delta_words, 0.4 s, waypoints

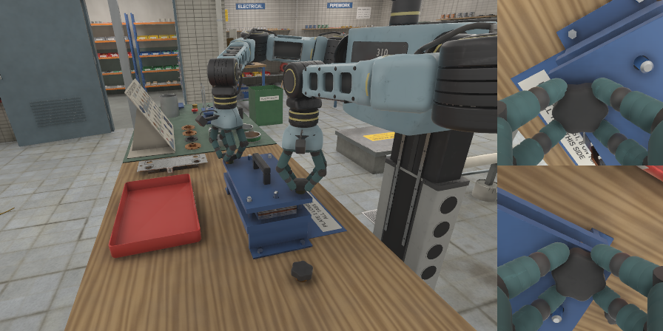R -65 301 749, 0 100 0, -67 0 74, 15, tips 20 -15 128, 19 16 129, -19 18 130, -19 -20 130. L 107 300 570, 0 100 0, -97 1 23, 17, tips 20 16 129, 19 -17 130, -19 -18 130, -19 18 130. Base. Camera 1291, -1 41 91, 100 3 0

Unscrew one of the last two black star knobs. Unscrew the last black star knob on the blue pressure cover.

R right 2 up 1 near 1 ccw 63 close 15t498518491i500470483m500468482r500533482 L up 1 ccw 63 close 15t499480490i501533481m501533482r501466480 B500500500
